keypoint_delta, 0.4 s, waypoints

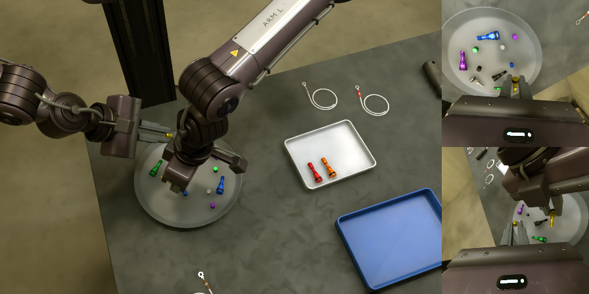R -109 711 420, 69 68 23, -10 41 -91, 9. L -77 764 339, -26 96 -8, -39 -18 -90, 15. Base. Camera 824, 1 88 48, 100 -1 0

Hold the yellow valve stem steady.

R533497486486515491511483510 L599523567424447479388439455 B500500500
